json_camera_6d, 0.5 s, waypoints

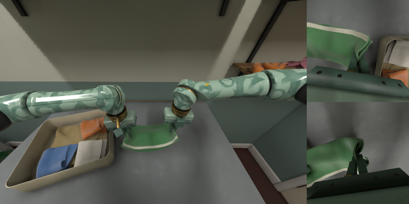R 88 129 477, -11 77 63, 99 5 11, 7. L -113 143 457, 12 76 64, -99 14 2, 8. Base. Head 0 40. Camera 560, 0 -77 -64
{"right": {"position": [0.088, 0.129, 0.477], "rotation": [-0.056, -0.641, 0.765, 0.992, 0.049, 0.114], "gripper": 0.007}, "left": {"position": [-0.113, 0.143, 0.457], "rotation": [0.076, 0.640, -0.765, -0.990, 0.139, 0.018], "gripper": 0.008}, "base": [0.000, 0.000, 0.000], "head": [0.001, 0.698]}

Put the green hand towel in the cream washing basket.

{"right": {"position": [0.024, 0.121, 0.473], "rotation": [0.022, -0.644, 0.765, 0.994, 0.097, 0.053], "gripper": 0.006}, "left": {"position": [-0.178, 0.126, 0.465], "rotation": [-0.001, 0.647, -0.763, -0.993, 0.089, 0.078], "gripper": 0.005}, "base": [0.000, 0.000, 0.000], "head": [0.001, 0.698]}
